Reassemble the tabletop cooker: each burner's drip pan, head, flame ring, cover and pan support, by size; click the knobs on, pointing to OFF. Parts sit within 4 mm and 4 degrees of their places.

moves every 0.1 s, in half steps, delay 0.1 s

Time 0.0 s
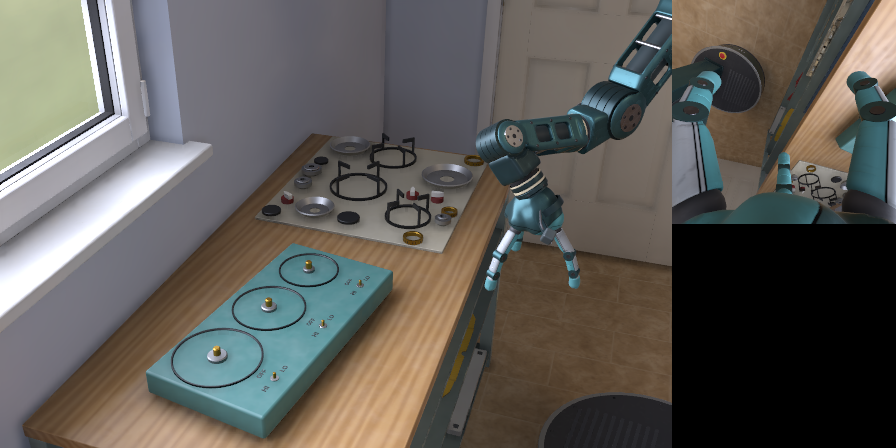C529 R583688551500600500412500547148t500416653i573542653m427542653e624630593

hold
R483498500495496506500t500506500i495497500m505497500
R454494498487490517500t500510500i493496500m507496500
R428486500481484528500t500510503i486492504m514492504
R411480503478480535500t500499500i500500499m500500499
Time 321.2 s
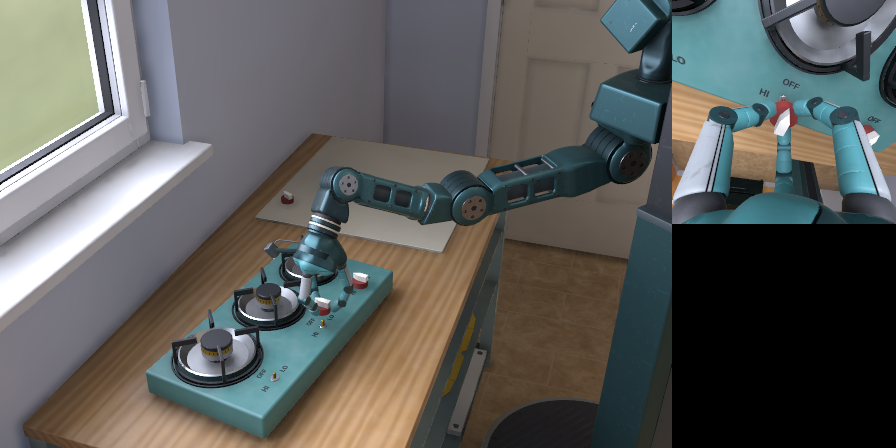C529 R490721567500600500557500582025t500481651i518510651m480512652e562680600

R500528500t499518491i471493484m534482475
R502518499t499518491i471493484m534481475
R500508500t499519491i471493484m534481475
Rt499519491i471493485m534481475
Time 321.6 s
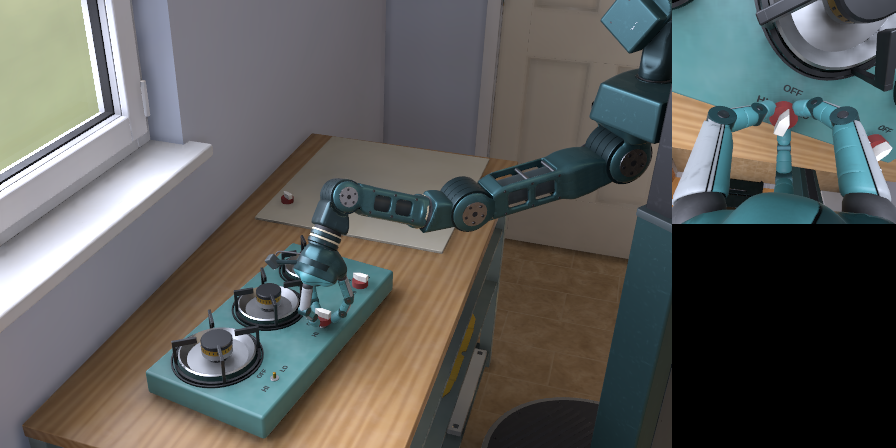C529 R491725567500600500557500582026t500480652i518510651m479512652e562682600

Rt499519490i471493485m534481475
Rt499519490i471493485m534481475
R500502500t499520490i471494485
R500508500t499520490i472494485m534481475
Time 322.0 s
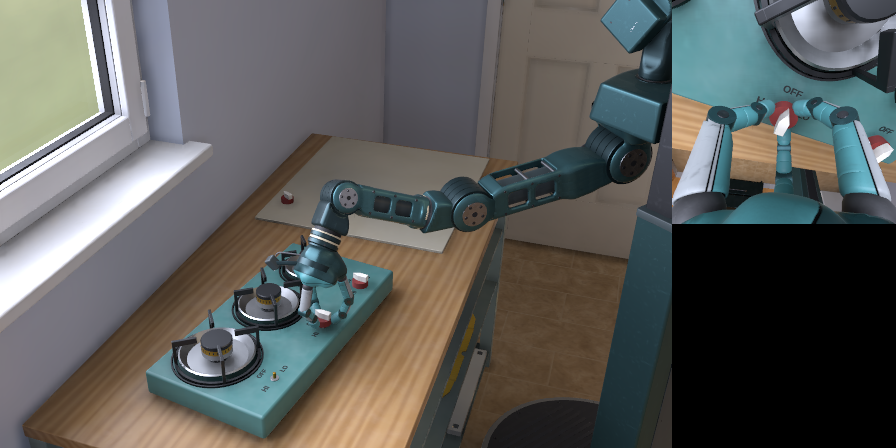C529 R491726567500600500557500582027t500479652i518510651m479512652e562682600

R500514500t499520490i472494485m534481475
R500516500t499520490i472494485m534481475
R500518500t499520490i472494485
R500526500t499520489i472494485m534481475
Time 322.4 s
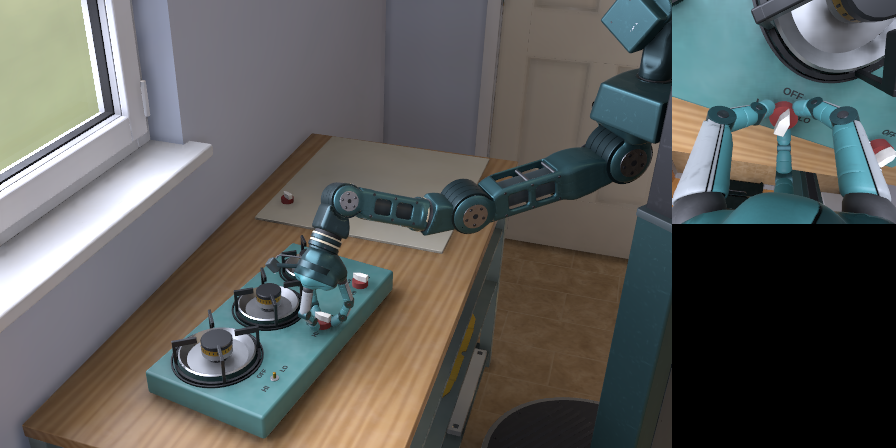C529 R491727567499600499557501582027t500479652i518510651m479512651e562684601

R500528500t499520489i472494485
R500528500t499520490i472494486
R500522500t499520490i472495486
R500514500t500524487i472484481m532482480
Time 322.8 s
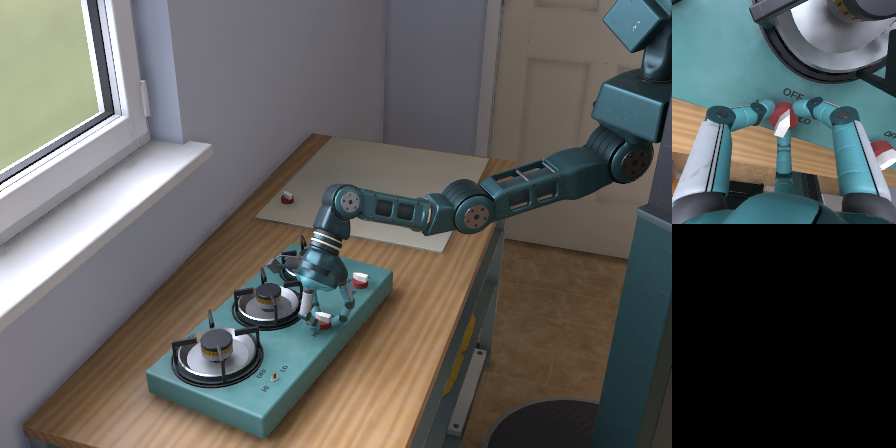C529 R491728567499600499557501582027t500479651i518510651m479512651e563684601

R500504500
R500496500
R500490500
hold
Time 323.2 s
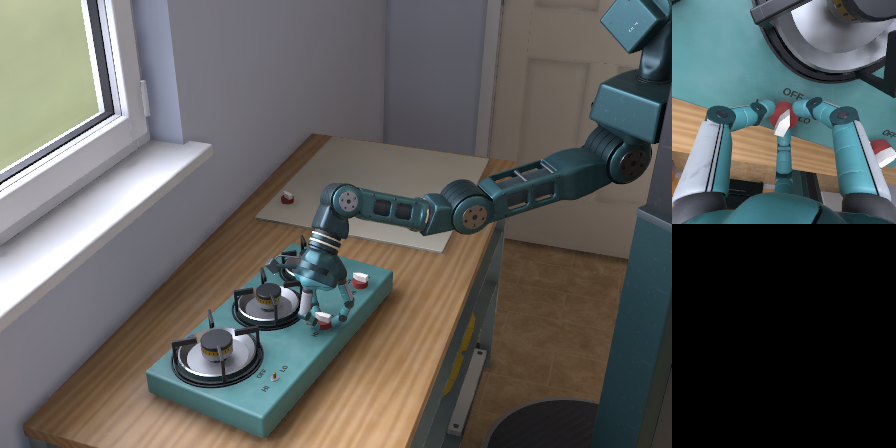C529 R491727567501600500557500582027t500480651i517510651m479512651e562683601

hold
R500490500t500520489i476486484m529483483
Rt500509497i489494495m513493495
R500488500t500499500i500500501m501500500
R500484500t500499500i501500500m499500500
